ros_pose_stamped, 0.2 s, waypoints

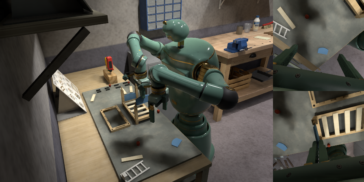R 452 110 194, -4 0 -100, -1 -100 0, 4. L 462 309 199, 0 0 -100, -87 -49 0, 108. Base. Camera 852 991 763, -33 -81 -48, -91 41 -7
right_pose: {position: {x: 0.4515, y: 0.1101, z: 0.1935}, orientation: {x: 1.000, y: -0.004, z: -0.018, w: 0.000}}
right_gripper: {position: 0.0038}
left_pose: {position: {x: 0.4622, y: 0.3090, z: 0.1992}, orientation: {x: -0.864, y: 0.503, z: -0.001, w: 0.001}}
left_gripper: {position: 0.1080}
base: {forward: 0.0000, left: 0.0000, turn_left: 0.000}

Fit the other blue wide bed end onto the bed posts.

right_pose: {position: {x: 0.4521, y: 0.1103, z: 0.1920}, orientation: {x: 1.000, y: -0.004, z: -0.018, w: 0.000}}
right_gripper: {position: 0.0001}
left_pose: {position: {x: 0.4622, y: 0.3090, z: 0.1991}, orientation: {x: -0.864, y: 0.503, z: -0.001, w: 0.001}}
base: {forward: -0.0001, left: 0.0000, turn_left: 0.000}
